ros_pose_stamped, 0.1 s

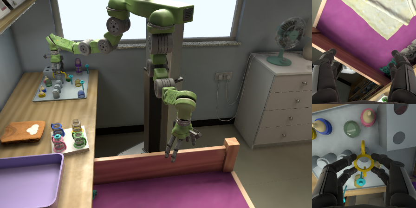R 337 -701 104, 0 0 -100, -62 -79 0, 33, tips 19 -24 146, 18 25 146, -18 24 146, -18 -25 146. L 253 567 195, 0 0 -100, 99 13 0, 126, tips 18 74 147, 18 -74 147, -18 -74 147, -18 74 147. Base. Camera 889 1141 977, -54 -64 -54, -78 63 3
right_pose: {position: {x: 0.3369, y: -0.7008, z: 0.1043}, orientation: {x: -0.945, y: 0.327, z: -0.002, w: 0.000}}
right_gripper: {position: 0.0326}
right_thumb: {thumb_x: 0.0186, thumb_y: -0.0241, thumb_z: 0.1462}
right_index: {index_x: 0.0184, index_y: 0.0245, index_z: 0.1464}
right_middle: {middle_x: -0.0184, middle_y: 0.0244, middle_z: 0.1458}
right_ring: {ring_x: -0.0184, ring_y: -0.0247, ring_z: 0.1461}
left_pose: {position: {x: 0.2532, y: 0.5674, z: 0.1947}, orientation: {x: -0.660, y: -0.752, z: -0.001, w: 0.001}}
left_gripper: {position: 0.1261}
left_thumb: {thumb_x: 0.0184, thumb_y: 0.0740, thumb_z: 0.1466}
left_index: {index_x: 0.0184, index_y: -0.0741, index_z: 0.1465}
left_middle: {middle_x: -0.0184, middle_y: -0.0741, middle_z: 0.1465}
left_ring: {ring_x: -0.0184, ring_y: 0.0741, ring_z: 0.1465}
base: {forward: 0.0000, left: 0.0000, turn_left: 0.000}

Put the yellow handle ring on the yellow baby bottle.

right_pose: {position: {x: 0.3425, y: -0.6878, z: 0.1312}, orientation: {x: -0.942, y: 0.335, z: -0.001, w: 0.001}}
right_gripper: {position: 0.0177}
right_thumb: {thumb_x: 0.0182, thumb_y: -0.0163, thumb_z: 0.1442}
right_index: {index_x: 0.0184, index_y: 0.0115, index_z: 0.1427}
right_middle: {middle_x: -0.0184, middle_y: 0.0126, middle_z: 0.1423}
right_ring: {ring_x: -0.0184, ring_y: -0.0120, ring_z: 0.1424}
left_pose: {position: {x: 0.2531, y: 0.5674, z: 0.1946}, orientation: {x: -0.660, y: -0.752, z: 0.000, w: 0.001}}
base: {forward: 0.0001, left: -0.0001, turn_left: 0.000}
